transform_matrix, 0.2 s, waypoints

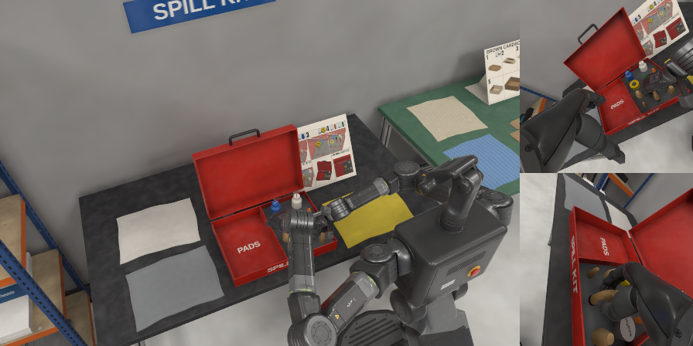R 377 251 87, 3 0 -100, 63 78 2, 16, tips 14 30 124, 23 60 125, 6 61 126, -10 43 56, -22 42 51. L 269 397 336, 0 0 -100, -100 0 0, 96, tips 15 12 123, 21 -106 124, 4 -106 125, -13 -107 122, -28 -104 102. Base. Camera -475 782 1484, 65 -27 -71, -43 -90 -5
right matrix: -0.776 0.630 0.029 0.377 0.630 0.776 0.002 0.251 -0.021 0.020 -1.000 0.087; gripper: 0.016; thumb: 0.014 0.030 0.124; index: 0.023 0.060 0.125; middle: 0.006 0.061 0.126; ring: -0.010 0.043 0.056; little: -0.022 0.042 0.051
left matrix: 0.000 -1.000 0.000 0.269 -1.000 0.000 -0.002 0.397 0.002 0.000 -1.000 0.336; gripper: 0.096; thumb: 0.015 0.012 0.123; index: 0.021 -0.106 0.124; middle: 0.004 -0.106 0.125; ring: -0.013 -0.107 0.122; little: -0.028 -0.104 0.102
base: 0.000 0.000 0.000

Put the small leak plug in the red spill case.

right matrix: -0.776 0.630 0.033 0.377 0.631 0.776 0.008 0.250 -0.021 0.027 -0.999 0.080; gripper: 0.001; thumb: 0.015 0.041 0.121; index: 0.022 0.055 0.124; middle: 0.006 0.055 0.123; ring: -0.011 0.042 0.056; little: -0.021 0.041 0.052
left matrix: 0.000 -1.000 0.001 0.269 -1.000 0.000 -0.001 0.397 0.001 -0.001 -1.000 0.337
